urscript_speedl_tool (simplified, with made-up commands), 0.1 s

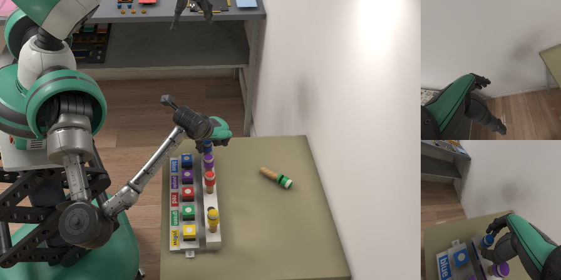R 2 870 936, -10 98 17, 71 -5 71, 34, tips 17 20 125, 25 71 126, 6 68 125, -10 42 57, -22 42 52. L -51 673 1258, 0 100 0, -91 0 -42, 96, tips 15 12 123, 21 -106 124, 4 -106 125, -13 -107 122, -28 -104 102. Base. Camera 960, 1 67 74, 100 -1 0

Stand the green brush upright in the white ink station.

right: speedl(in_tool([0.000, 0.000, 0.000, 0.00, 0.00, 0.00]), a=5)
right: rq_move(158)
right: set_thumb([0.001, 0.010, 0.000])
right: set_index([0.000, 0.000, 0.000])
right: set_middle([0.000, 0.000, 0.000])
right: set_ring([0.000, 0.002, 0.018])
right: set_little([0.005, -0.005, 0.017])
left: speedl(in_tool([0.000, 0.000, 0.000, 0.00, 0.00, 0.00]), a=5)
left: rq_move(0)
left: set_thumb([0.000, 0.000, 0.000])
left: set_index([0.000, 0.000, 0.000])
left: set_middle([0.000, 0.000, 0.000])
left: set_ring([0.000, 0.000, 0.000])
left: set_little([0.000, 0.000, 0.000])
set_base([0.000, 0.000, 0.00])
